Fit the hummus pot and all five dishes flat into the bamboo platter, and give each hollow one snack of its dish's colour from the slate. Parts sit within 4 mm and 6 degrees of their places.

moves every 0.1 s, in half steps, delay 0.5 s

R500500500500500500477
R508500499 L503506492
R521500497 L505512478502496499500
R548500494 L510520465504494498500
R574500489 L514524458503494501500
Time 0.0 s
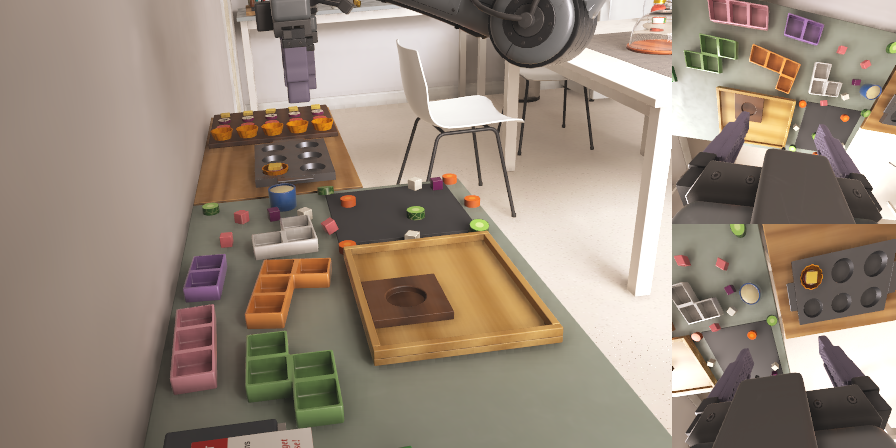C524 R479571584500600500487500599094e536472619 L482553485500600500487500599094e554527441

R593502487 L519528450503494501500
R601500485 L523530439502492499500
R605500485 L526534427502490499500
R607500485 L532536420501490502500
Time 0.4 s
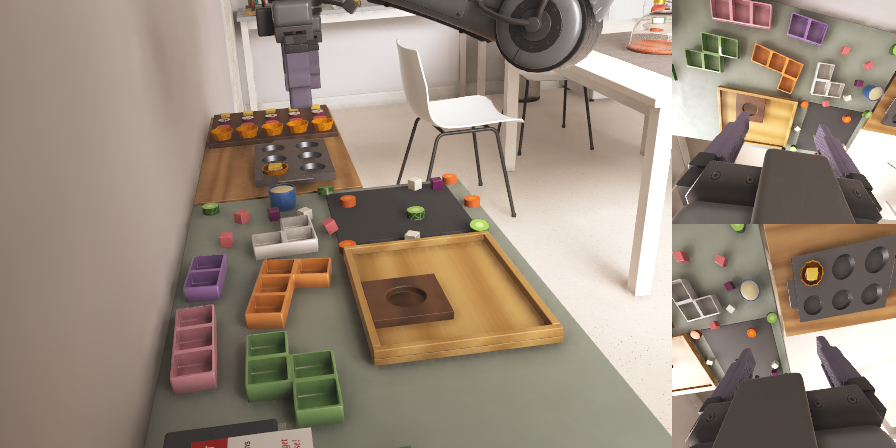C524 R483571584500600500487500599081e537472620 L483555482500600501486499599094e556528439

R607500485 L536534414499488503500
R607500485 L538530410496488502500
R601500485 L538524415495490502500
R593500487 L539520421495492502500
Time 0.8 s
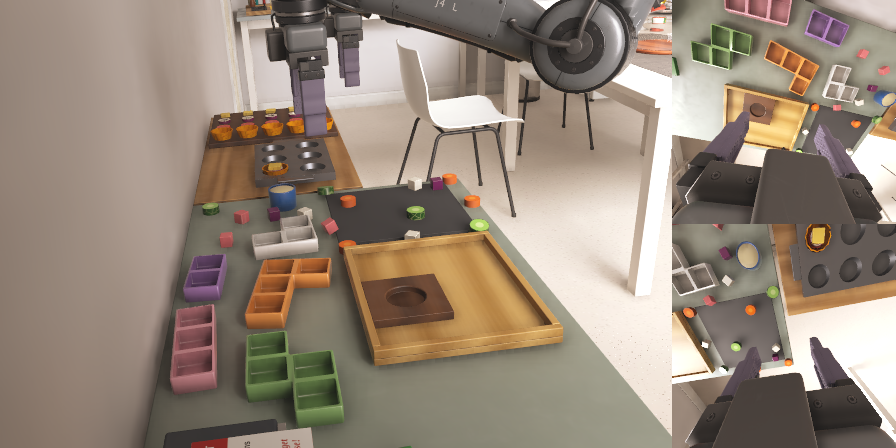C524 R503571581500600500487500599071e548469626 L487561469500600503480497598094e564532433

R575500490 L536514429495494502500
R550500493 L532510440493496503500
R525500497 L525508449494496501500
L522506457494496501500
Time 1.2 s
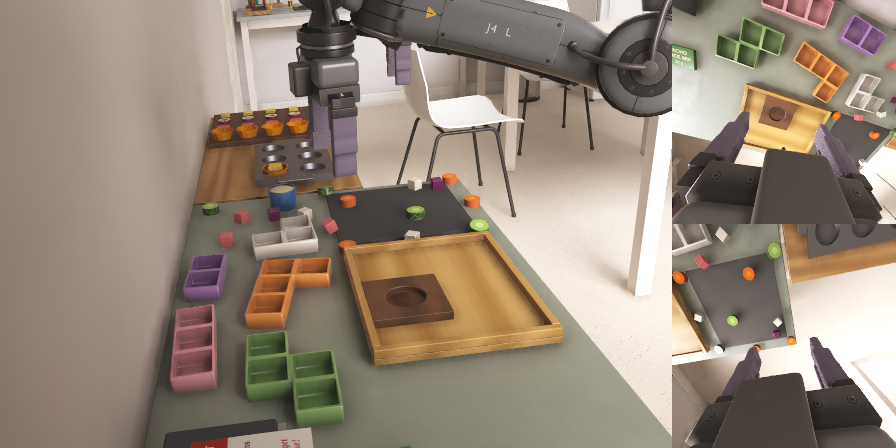C524 R527571578500600500487500599071e559463631 L496568450498600502472498596094e577537424

R500500500 L514502472
L506500489
hold
hold
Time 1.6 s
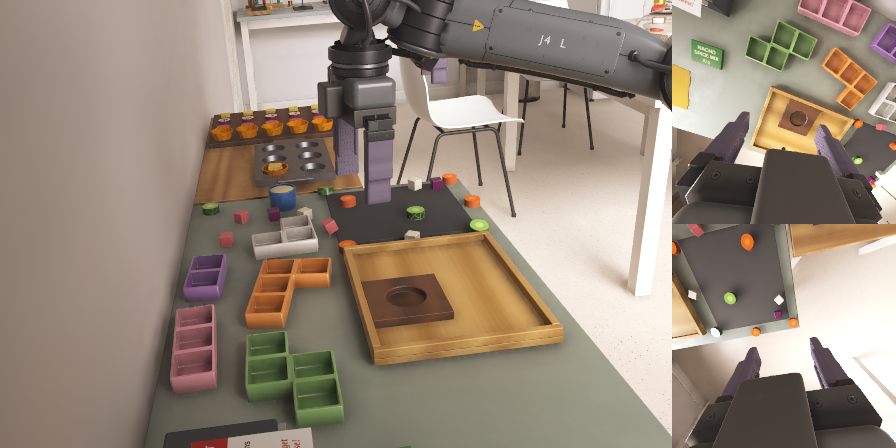C524 R542571576500600500488500599071e566458633 L504571434496600497467502594094e590538414

hold
R500496500 L500496500
R500484500e500484500 L500484500e500482496
R500468500e500468500 L500468500e500464496
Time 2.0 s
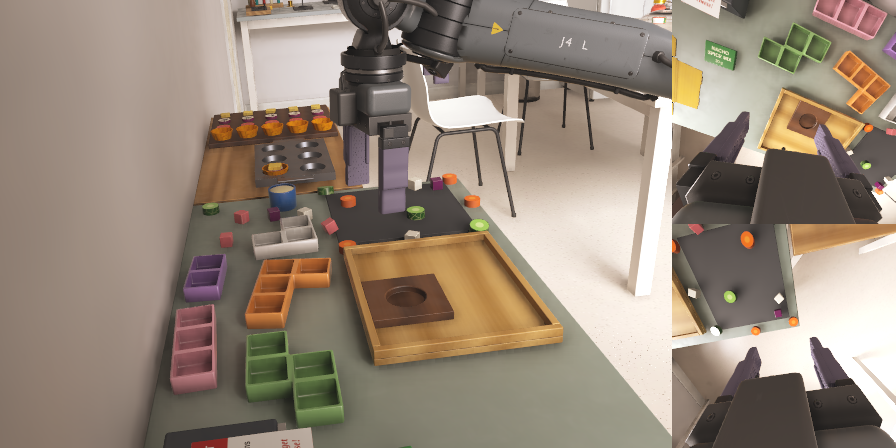C524 R542571575500600500488500599071e566458633 L506572430496600495466503594094e593538412

R497456499e500456500 L500456500e499456498
R500448500e503454501 L500448500e497458497
R503450501e504454500 L500450500e497460497
R498460501e500460500 L500458500e500460500
R500462500e500462500 L500462500e501460502
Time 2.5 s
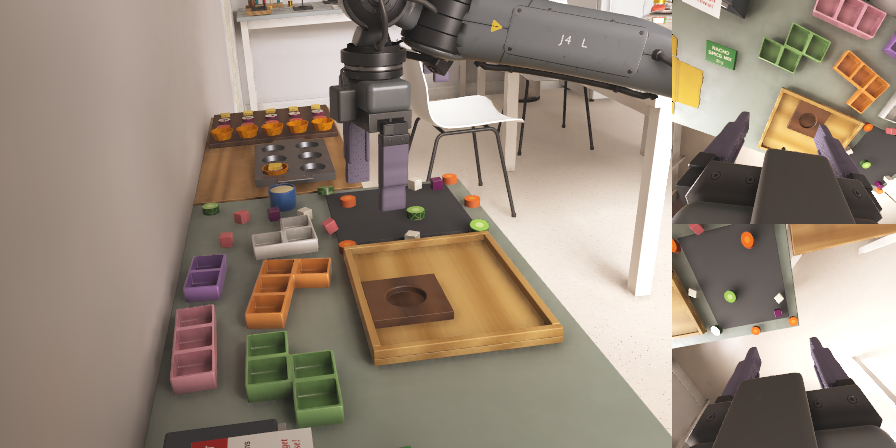C524 R542568576500600500487500599071e566454633 L506569430496600495466503594094e592534411

R500462500e500462500 L500462500e501460502
R500462500e500460500 L500462500e500460500
R500464500e497460499 L500464500e503460501
R500472500e495466498 L500472500e504460505
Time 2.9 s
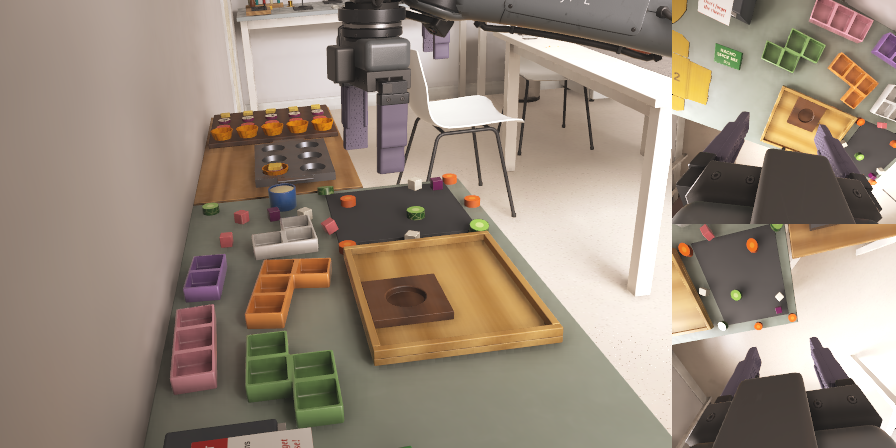C524 R542558576500600500487500599071e567445633 L506558430496600495466503594094e592524410

R500488500
hold
hold
hold
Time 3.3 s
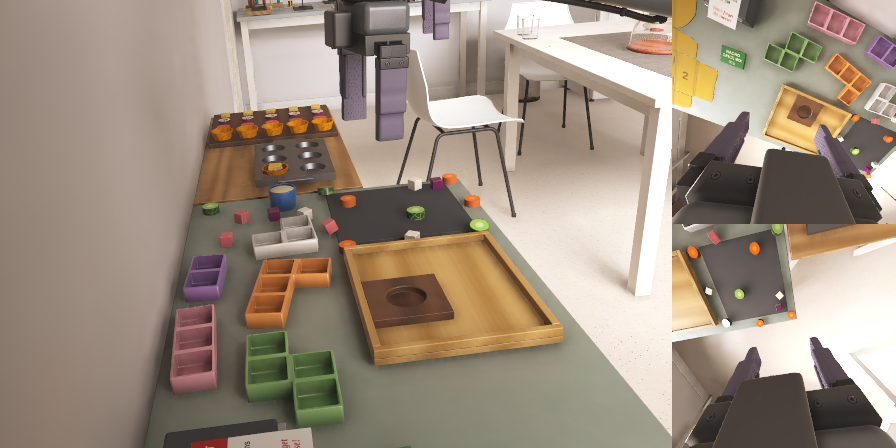C524 R542550576500600500487500599071e567438633 L506550430496600495466503594094e592518410

hold
R500498500
B505502503
B515507509
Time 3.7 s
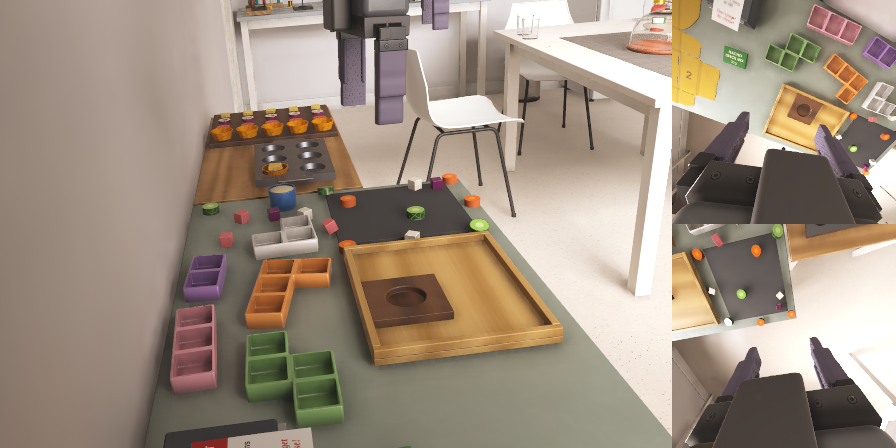C524 R542547575500600500487500599071e566434633 L506547430496600495466503594094e592513411

B527512517
B537517523
B545521528
B551524532
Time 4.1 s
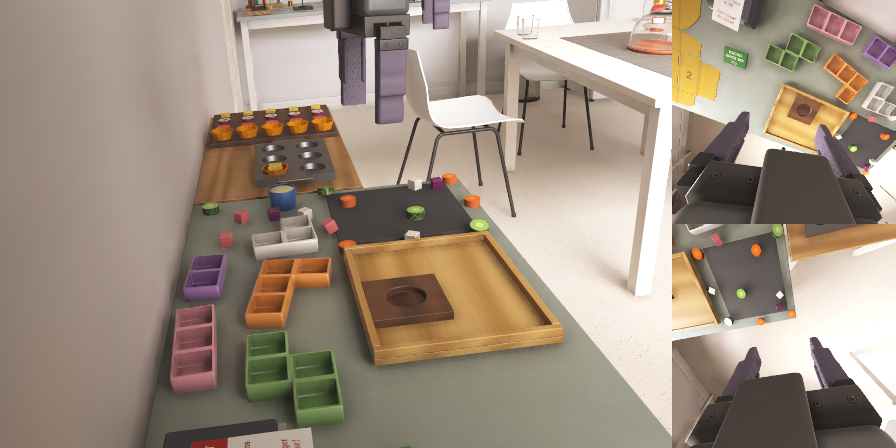C524 R541546575500600500487500599071e565434632 L506547430496600495466503594094e592513411

B555526535
B557526536
B556526535
B552525533
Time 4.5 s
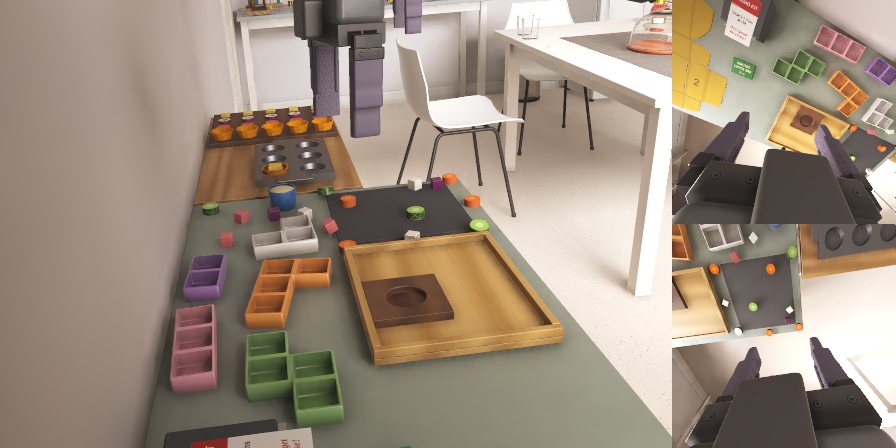C524 R525546565500600500482500598071e550434625 L498547417496600495461503592094e586513405

B546522529
B539518524
B529513519
L501500502 B519508512
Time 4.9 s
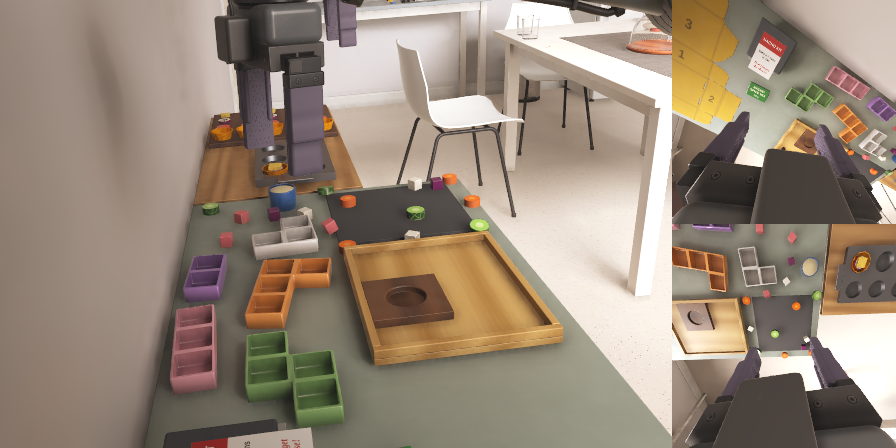C524 R494546541500600500471500596071e513434604 L483547392497600495451503587094e573513389

B508503505
hold
hold
hold
